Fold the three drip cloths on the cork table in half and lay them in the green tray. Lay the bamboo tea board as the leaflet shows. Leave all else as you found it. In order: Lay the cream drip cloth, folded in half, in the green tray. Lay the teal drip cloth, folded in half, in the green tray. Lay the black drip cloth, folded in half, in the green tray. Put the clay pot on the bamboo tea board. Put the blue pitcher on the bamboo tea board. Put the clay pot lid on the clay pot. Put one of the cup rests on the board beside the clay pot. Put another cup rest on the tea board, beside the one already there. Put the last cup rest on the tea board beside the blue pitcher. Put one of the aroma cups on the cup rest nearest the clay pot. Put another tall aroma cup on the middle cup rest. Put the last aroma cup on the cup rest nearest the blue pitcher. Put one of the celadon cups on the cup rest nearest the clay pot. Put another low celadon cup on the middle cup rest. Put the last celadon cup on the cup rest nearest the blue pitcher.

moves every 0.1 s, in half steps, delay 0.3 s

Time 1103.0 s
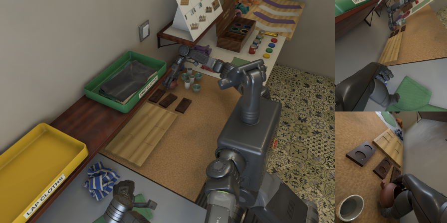C546 R508747555485598509439498421069t516508625i521592625m504593625r488589622l472588609e590708531 L466726356499599510508510401046t515484624i521423625m504422625r487422622l472420609e526673279

R495488446496522505500e548500503
R491490448496522505500
R487492450498522503500t499517499r501499500
R485494454499524502500
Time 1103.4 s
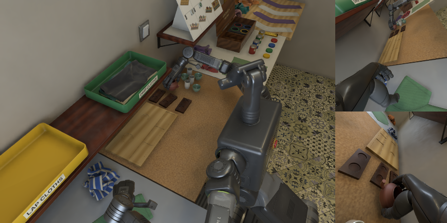C546 R509744547484598508429494430069t516508625i521592625m504593625r487589622l472588609e600709532 L466726356499599510508510401046t515484624i521423625m504422625r487422622l472420609e526673279

R484494455499524502500
R482494457499524502500
R481492458499522502500
R480494457500522500500
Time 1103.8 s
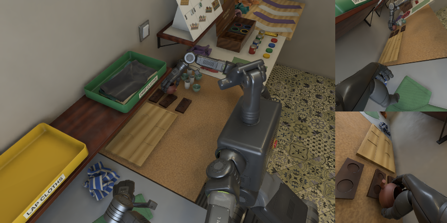C546 R506743538483598510419492442069t515508625i521591625m504593625r488589622l472588609e606709533 L466726356499599510508510401046t515484624i521423625m504422625r487422622l472420609e526674279

R481494456500522500500
R481494456500524500500
R478494456499524502500
R478496456499524502500
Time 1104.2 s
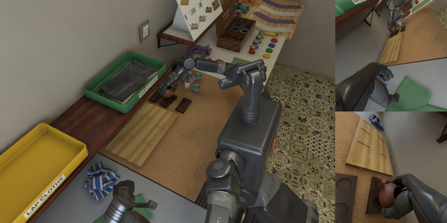C546 R503742529485598512411492456069t515508625i521591625m504593625r488589622l472588609e606709532 L466726356499599510508510401046t515484624i521423625m504422625r487422622l472420609e526674279

R478496456500522500500
R478496456500522500500
R476498455500522500500
R475498454500524500500e459508492
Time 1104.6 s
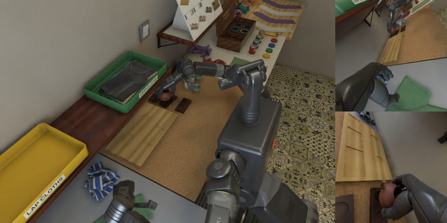C546 R498742521487598514405491471069t515508625i521591625m504593625r488589622l472588609e603711532 L466726356499599510508510401046t515484624i521423625m504422625r487422622l472420609e526674279

R475496454500524500500
R475494454500522500500
R475498454501520498500
R472498451501520498500
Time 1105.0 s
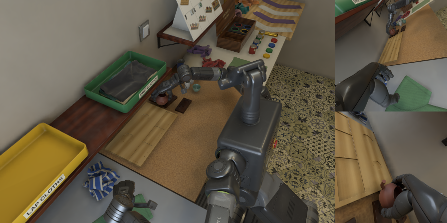C546 R493741512489598516401492486069t515508625i521591625m504593625r488589622l472588609e596713531 L466726356499599510508510401046t515484624i521423625m504422625r487422622l472420609e526673279

R470498450501520498500
R468496449500520500500
R468496449500518500500
R468498449500518500500
